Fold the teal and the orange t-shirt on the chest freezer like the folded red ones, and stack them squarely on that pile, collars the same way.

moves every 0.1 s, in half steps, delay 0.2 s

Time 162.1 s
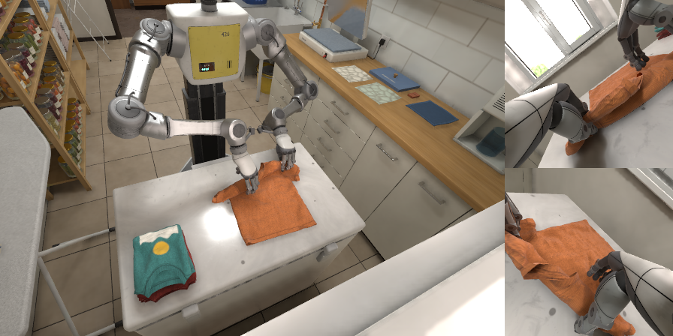C548 R505690404492599512558514420085t510501634i525602636m507602635r489602632e409616401 L548695430514590459469543585000t517457634i527447636m506449636r489449632e582664545

Lt506456474
Lt506456474
R503500504 Lt506456474
R513508509 Lt506456474
R521512515 Lt506456474
R519512521 Lt506456474
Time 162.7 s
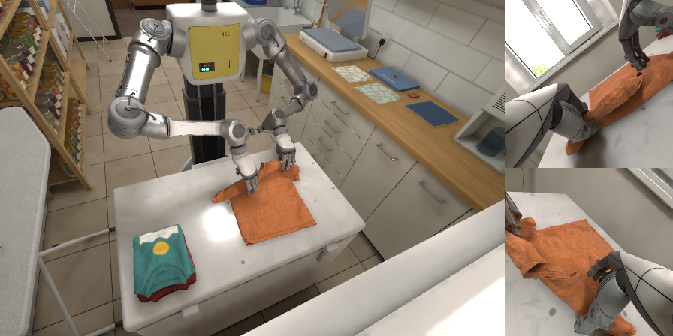C548 R506690405492599512558514420085t510501634i525602636m507602635r489602632e409617401 L548695430514590459469543585000t517457634i527447636m506449636r489449632e582664545

R510510525 Lt506456474
R497506532e510508503 Lt506456474
R488502537e502504501 Lt506456474
R482500540 Lt506456474
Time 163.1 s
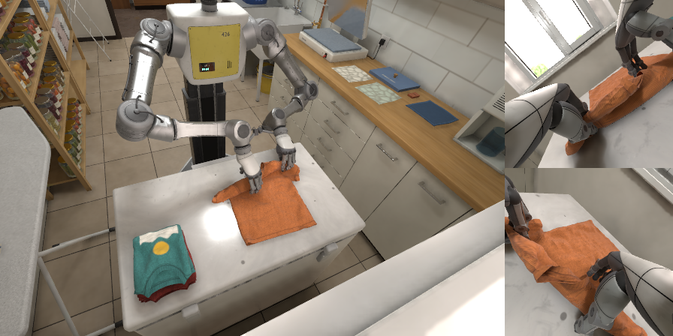C548 R509693409492599512558514420085t510501634i525602636m507602635r489602632e413620402 L548695430514590459469543585000t517457634i527447636m506449636r489449632e582664545

R478498543 Lt506456474
R476496542 Lt506456474
R474494541 Lt506456474
R474494541 Lt506456474
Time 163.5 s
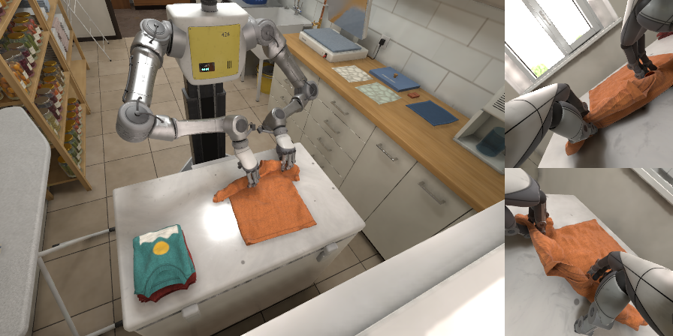C548 R506694417492599511558514419085t510501634i525602636m507602635r489602632e412622403 L548695430514590459469543585000t517457634i527447636m506449636r489449632e583664545

R474498543e495504502 Lt506456474
R473500544 Lt506456474
R471500544 Lt506456474
R471502544 Lt506456474
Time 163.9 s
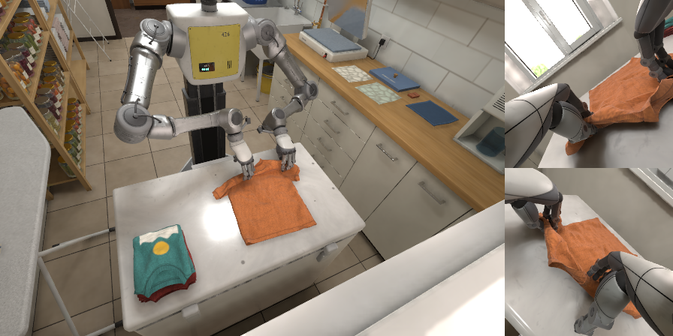C548 R501693426493599511558513419085t510501634i525602636m507602635r489602632e410624403 L548695430514590459469543585000t517457634i527447636m506449636r489449632e583664545

R472502546 Lt506456474
R472502546 Lt506456474
R472502546e500512504 Lt506456474
R472498542 Lt506456474
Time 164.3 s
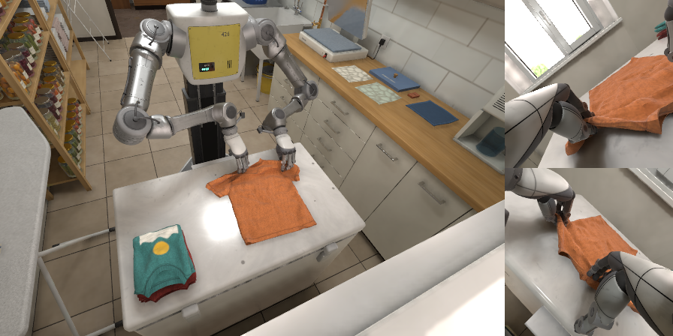C548 R495693435493599511558513419085t510501634i525602636m507602635r489602632e408628405 L548695430514590459469543585000t517457634i527447636m506449636r489449632e582664545

R471492535 Lt506456474
R471478526 Lt506456474
R473466518 Lt506456474
R476464508e483492498 Lt506456474
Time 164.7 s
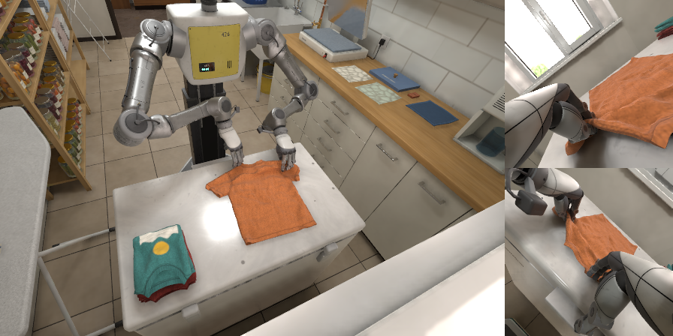C548 R489693444493599511558514419085t510501634i525602636m507602635r489602632e407631406 L548695430514590459469543585000t517457634i527447636m506449636r489449632e583664545

R484466501498498499500e462552526 Lt506456474
R488472496496498498500e443644581 Lt506456474
R485482490e446670614 Lt506456474
R480486485e464636610 Lt506456474
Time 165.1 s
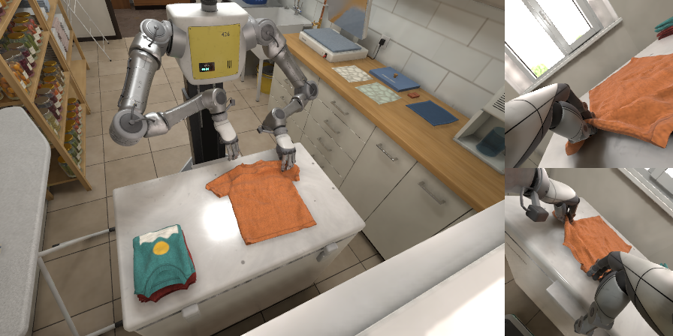C548 R485686446493599511558513420085t510501634i525602636m507602635r489602632e402634408 L548695430514590459469543585000t517457634i527447636m506449636r489449632e582664545

R482484482497502501500e484598593 Lt506456474
R485480477496502500500e496576581 Lt506456474
R485480472e498552560 Lt506456474
R487482473e499528533 Lt506456474
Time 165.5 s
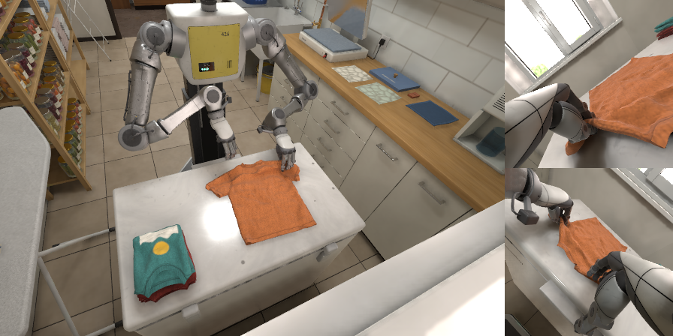C548 R481681443493599510558512420085t510501634i525602636m507602635r489602631e394664430 L548695430514590459469543585000t517457634i527447636m506449636r489449632e583664545

R491488482498500499500e498510513 Lt506456474
R496496494e499502502 Lt506456474
Lt506456474
Lt506456474
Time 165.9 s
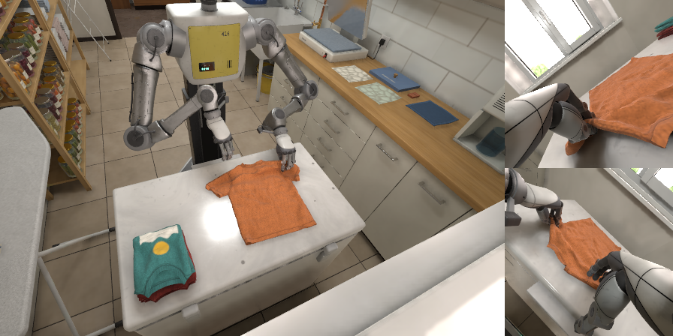C548 R479678437494599509558511419085t510501634i525602636m507602635r489602631e393671439 L548695430514590459469543585000t517457634i527447636m506449636r489449632e582664545

R499498502 Lt506456474i491526486r500499500
R496496498e501506507 L499502502t503469484i494516492m500504495r500492501
R493494492498500499500e499512515 L498504504499500497500t499498496i499492500m501482501r500481501
R489492487e498514521 L497504505501500498500t496523500i499472501m500472501r500471502
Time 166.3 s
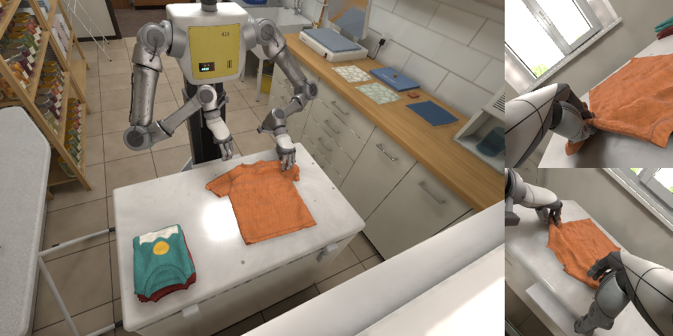C548 R479678437494599509558511419085t510501634i525602636m507602635r489602631e393671439 L548695430514590459469543585000t517457634i526446636m506449636r489449632e582664545

R486492484498498499500e497516523 L497502505503500499500t495529500i498471499m500469500r500472500
R487492482e496514521 L496500507505500503500t495528501i499476498r500484498
R485492481496498498500e497512519 L495500509509500505500t498515500i499491499m500492499r500494498
R484492478e493508514 L495502509512500504500t498512501
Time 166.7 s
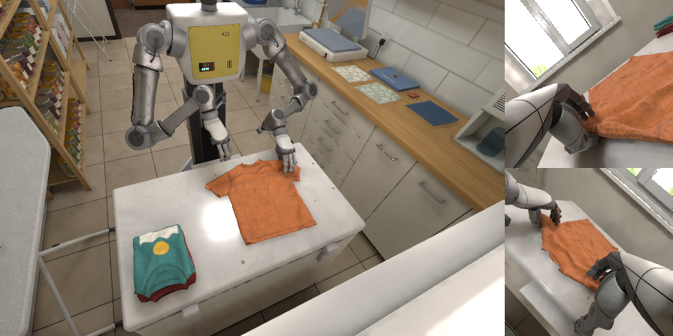C548 R477677434494600508559510420085t510501634i525602636m507602635r489602631e393674443 L548696430515590460470543585032t515471634i525424636m507422636r489421633e582664545

R483490476e489504508 L494502512512500504500t498512501r500499500
R481490475498498499500e486498502 L491502518513500505500t498512501i500501500
R482492473496498498500 L490504524517500506500t498511501
R482492473496498498500 L485502528520500506500t498511501
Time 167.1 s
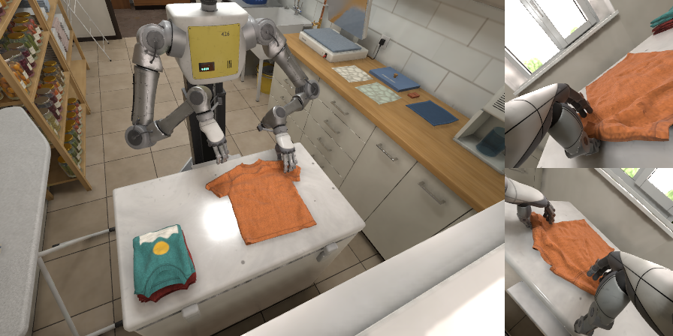C548 R473675428495600507560508420085t510501634i525602636m507602635r489602631e391676446 L547696433512594468468535588050t514480633i525414635m507414635r489415631e584663544

R482492470496498498500 L484500530521500506500
R482494470 L484500535523500507500e513484489
R482494470496498498500 L483498536523500507500e514484489
R482494468 L483496536520500508500t501497500e510488489
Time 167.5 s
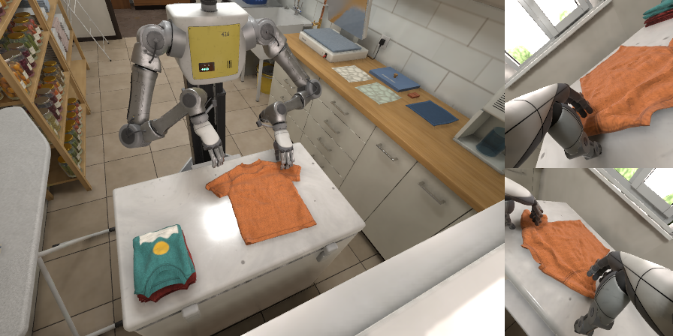C548 R470673422497600505561506421085t510501634i525602636m507602635r489602631e386674445 L544696439507598482467519592058t512489634i525415635m507414635r489414631e586661542

R482496468496498498500 L482494536520500508500t501493500
R484498469496498498500 L483492534521500507500t501493500
R484500469497498496500 L484492532520502506500
R484500469497496496500 L487488529515500506500
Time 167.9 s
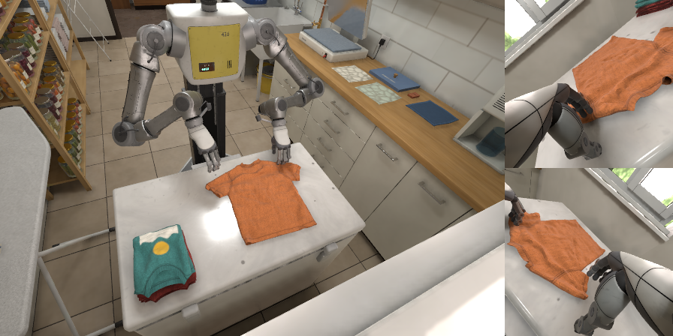C548 R467673415497600503562504422085t510501634i525602636m507602635r489602631e381672444 L541696447501600496466504594057t512488634i525415635m507414635r489414631e588658541

R485498472495496497500 L491482527513500505500
R487500473 L502472521510500503500
R489502474496496498500 L519462516506500501500
R489500474497496496500 L529452508502500501500
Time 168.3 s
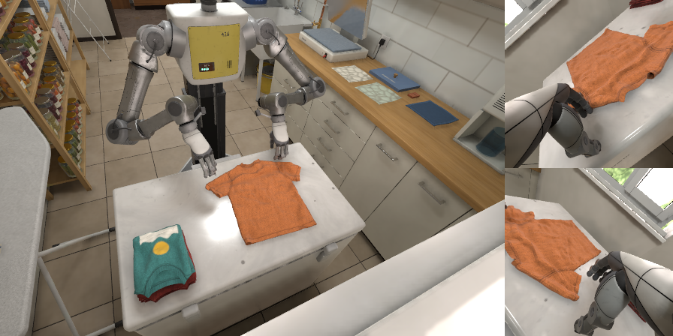C548 R464673408499600500564501424085t510501634i525602636m507602635r489602631e375670444 L538694454497600508467491594053t513484634i525415635m507414635r489414631e589657539

R488500476497498496500 L536448500498500499500e532456503
R490500479496498498500 L537450494493500496500
R492502480496498498500 L539456491488500496500
R493502483498498499500 L537468494488500496500
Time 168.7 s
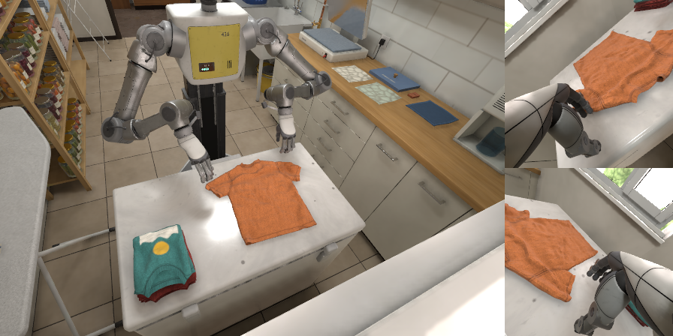C548 R461673401501600498566498425085t510501634i525602636m507602635r489602631e371668444 L545683455497600509467491594053t513484634i525415635m507414635r489414631e595649540

R495500488498498499500 L534478499491500495500
R496500494 L521488502495500497500
hold
hold
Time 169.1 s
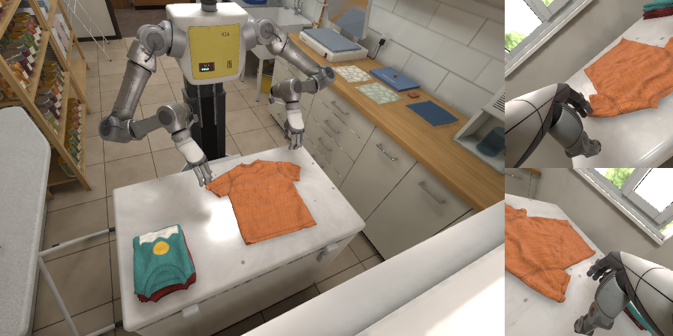C548 R460674398502600497568496426085t510501634i525602636m507602635r489602631e369667444 L553676454500600502467498594053t513484634i525415635m507414635r489414631e599643545

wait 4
L499500502
hold
hold
hold
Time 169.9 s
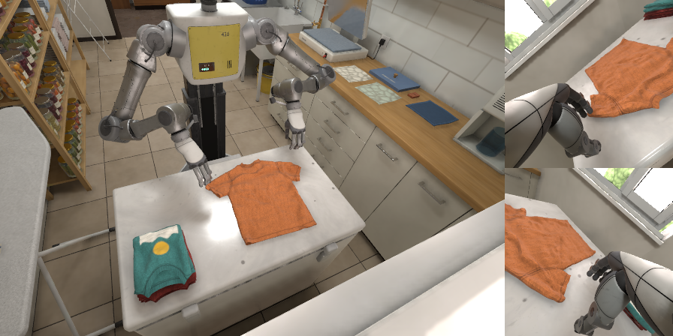C548 R460674398502600497568496426085t510501634i525602636m507602635r489602631e369667444 L553677454500600502467499594053t513484634i525415635m507414635r489414631e599643546

B503501500
B513505500
B526510500
B536513500
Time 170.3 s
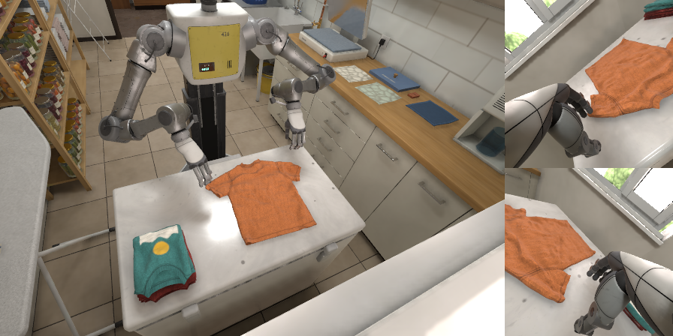C548 R460674397502600497567496426085t510501634i525602636m507602635r489602631e369667444 L553676453500600501467499594053t513484634i525415635m507414635r489414631e599643545

R507502495 B537514500
B531511500
B518507500
hold
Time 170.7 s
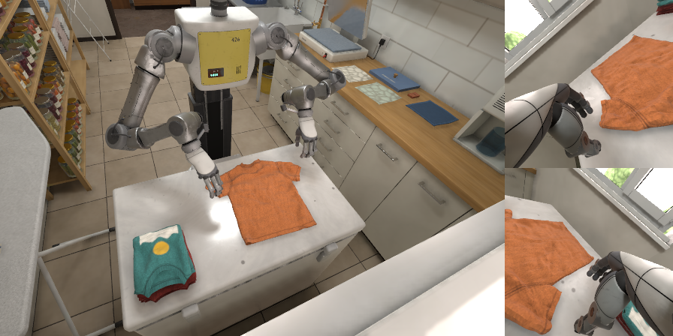C548 R471674386502600497568497426085t510501634i525602636m507602635r489602631e380667434 L564677442500600502467498594053t513484634i525415635m507414635r489414631e609643535

hold
hold
hold
hold
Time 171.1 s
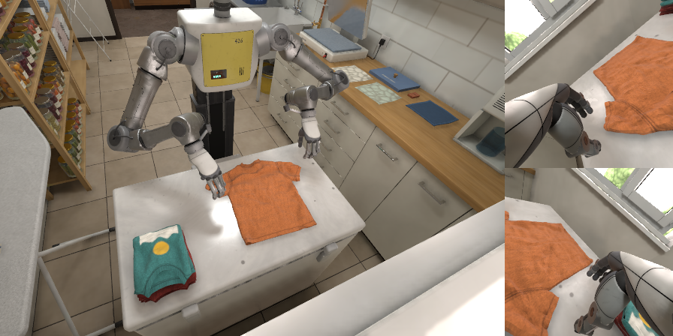C548 R473673385502600496567496426085t510501634i525602636m507602635r489602631e383667431 L567676441500600501467499594053t513484634i525415635m507414635r489414631e613643532

hold
hold
hold
hold
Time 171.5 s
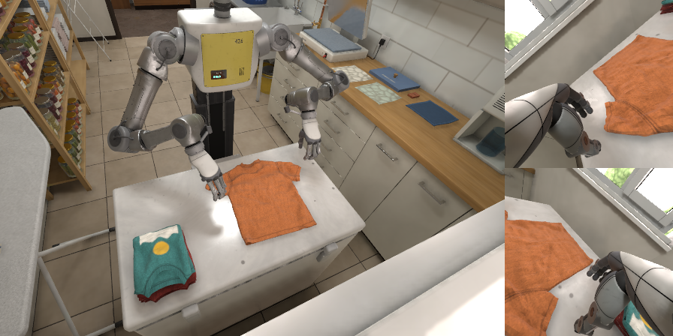C548 R474674383502600497568497426085t510501634i525602636m507602635r489602631e383667430 L567677439500600502467498594053t513484634i525415635m507414635r489414631e613643532

hold
R507500504500496500500t501505500i500497500m500497500r500497500 L502500487500506500500t501497500i500503500m500503500r500504500
R513498509500494500500t501508500i500494500m500493500r500493500 L503498477500512500500t501493500i500507500m500506500r500507500
R516498513500492500500t502510501i500491500m500490500r500491500 L502496470500516500500t502490500i500510500m500509500r500510500
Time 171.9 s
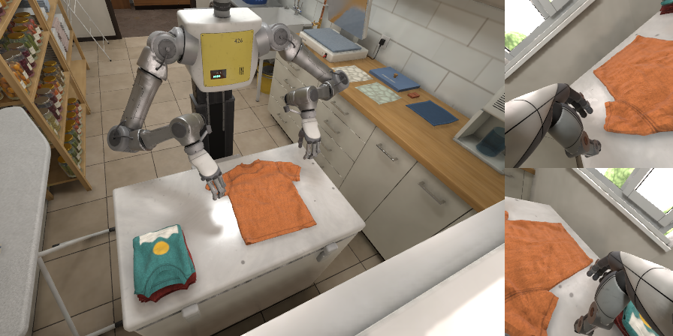C548 R474674384502600497568496427085t510501634i525602636m507602635r489602631e383667430 L567677440500600502467499594053t513484634i525415635m507415635r489414631e613643532

R518498514500490500500t502511501i500490500m500489500r500490500 L504496466497518501500t502490500i500507500m500510500r500505500
R523498516500490500500t502511500i500489500m500489500r500489500 L504498462497522501500t501490498i500505499m500503500r500505500
R527498518500488500500t501509500i500489500m500489500r500489500 L504498457497524501500t500501500i500501500r500502500
R532498521500486500500t501508500i500489500m500489500r500489500 L506498454497526501500t500500501i500502500m500502500r500503500
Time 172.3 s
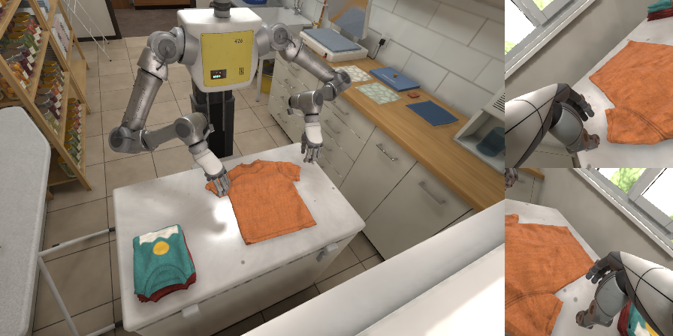C548 R478674386502600497572496431061t512513634i525591636m507590636r489591631e385667429 L568677432500600501480499598032t515473634i525425635m507425635r489423632e614640529

R536498523501486498500t501509500i500490500m500495500r500493500 L505498451497526501500t500492498i500504499m500504499r500502500
R539498525501486498500t500502500i500495500m500495500r500495500 L504500448497528501500t503473491i499514496m500509498
R541498526500484500500t501503500i500497500m500496500r500496500 L505500446497530501500t500501500i500500501m500501501
R546498528500484500500t500502499i500497499m500498499 L505498446497532501500t499497500i500501500m500501500
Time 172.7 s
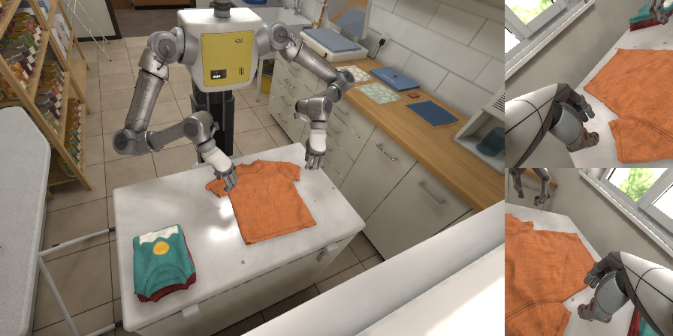C548 R486674391503600497579496439038t514524634i525577636m507579636r489579632e389667427 L569677421500600500499500600023t516467633i525429634m507427634r489427631e616637523

R550500530501484498500t501514497i499491498m500496499 L505498446497534501500t497515504i501493502m500497501
R554498530501482498500t500502500i500499500m500499500 L503498445497534501500
R557498534500482500500t500505499i500498500m500498500 L502498443497534501500
R559498535500482500500t499495501i501504501m500501500 L502500445497534501500
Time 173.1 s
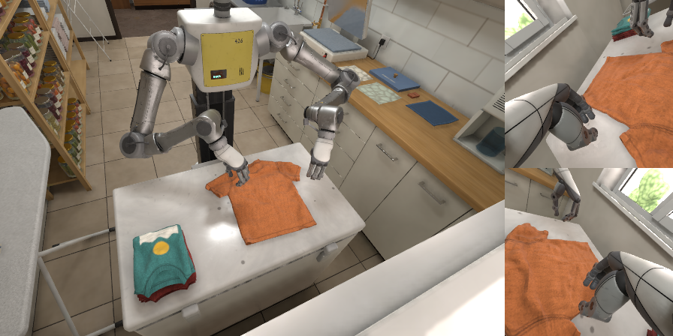C548 R497674397503600498586497449026t515531633i524571634m507574635r489576632e397668424 L571677409499600500524501597020t516466633i525430635m507429635r489427631e616632514

R561498534501482498500m500501500 L502500447497534501500
R563498535501482498500t499496501 L502498447497534501500
R563498535501482498500 L501498449498534499500
R565498536501482498500i500501500 L501498449498536499500
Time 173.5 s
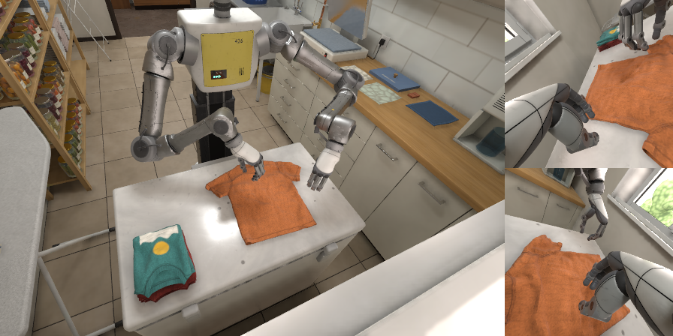C548 R510674404503600499592497462031t515528634i525574635m507575635r489576632e408668420 L572678396498600499549502587027t515471634i525428635m507428635r489427631e616627503

R564500537500482500500 L501500451497534501500
R568502539500480500500 L498502452497532501500
R572502539499478497500 L496506455498532499500
R575506538499478497500 L493510456498532499500
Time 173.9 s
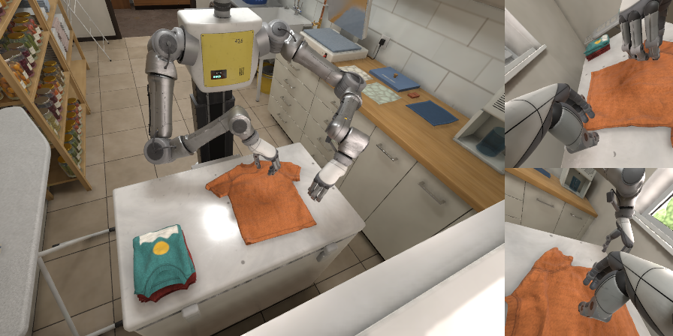C548 R523674410502600499596497473032t515526634i525575635m507575635r489576632e421667418 L572678386497600498568503573027t515471634i525428635m507428635r489427631e611623489

R575510538501478498500 L491512457500530500500
R573514537501480498500 L489516461501528498500
R568516535501482498500 L488520467499526497500
R560518533501482498500 L489520474499524497500
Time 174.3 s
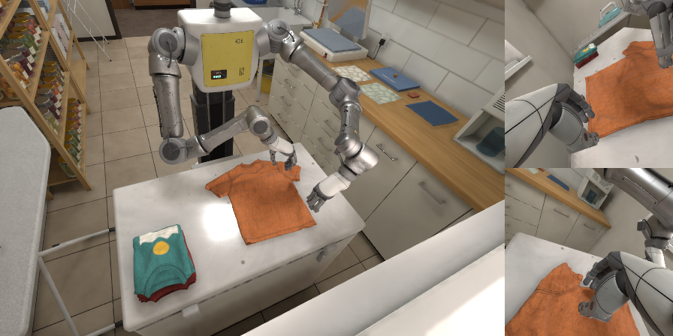C548 R542676420503600500600497491033t515526634i525575635m507575635r489576632e435665417 L571681375496600499585504553027t515471634i525428635m507428635r489427631e602623475

R551518528499484497500e534474486 L490518479498520499500
R540524523499488497500e523478485 L492518485498512499500
R532532516501494498500e521496504 L494520490501506498500
R526534515501496498500 L494520495501504498500
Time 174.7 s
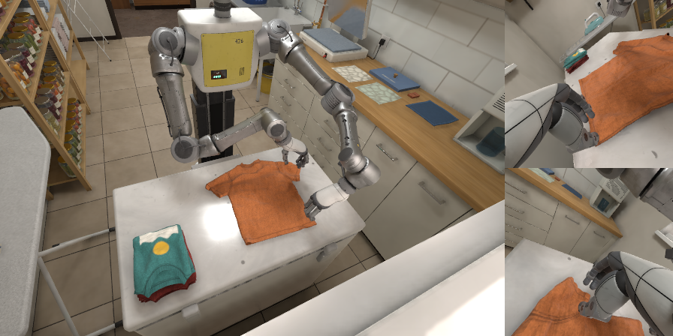C548 R554680426503600500600497503033t515526634i525575635m507575635r489576632e446661417 L570685369496600499592504539027t515471634i525428635m507428635r489427631e591623463

R518528514 L495518497498504499500
R509518509 L496510500
L496502503
hold
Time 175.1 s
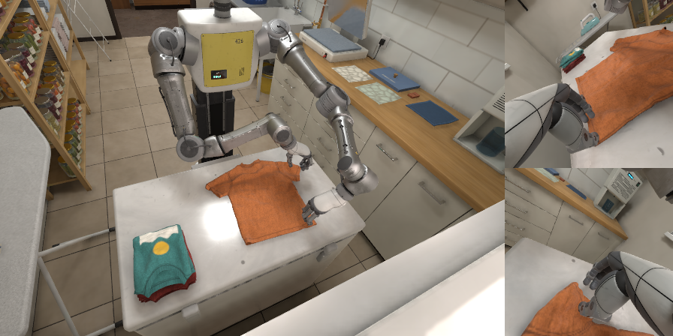C548 R561688429503600500600497507033t515526634i525575635m507575635r489576632e450661419 L569691367496600499594504535027t515471634i525428635m507428635r489427631e586624458

hold
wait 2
R497496501 L496496503
R496496500 L495494504
hold
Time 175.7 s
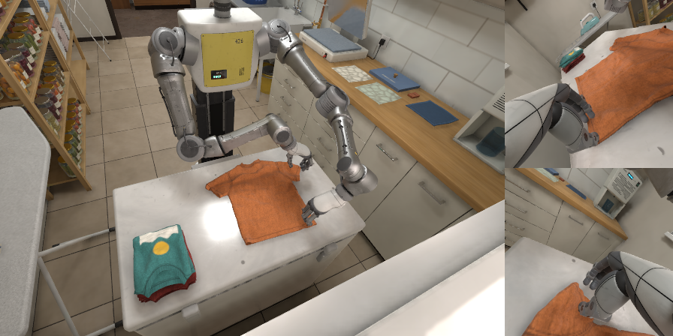C548 R561688429503600500600497507033t515526634i525575635m507575635r489576632e450662419 L569691367496600498594504535027t515471634i525428635m507428635r489427631e585624458

R497498501
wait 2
R499502502 L497500501
R499508502 L497504501
R496514503500498500500 L496508503
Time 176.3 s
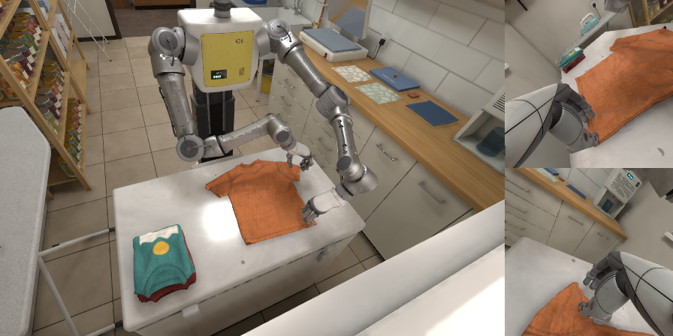C548 R561688429503600500600497507033t515526634i525575635m507575635r489576632e450662419 L569691367496600498594504535027t515471634i525428635m507428635r489427631e586624458

R496516503 L498512504501500498500
R498520504 L499514502
R497522505 L497514501
R497520505 L497514501
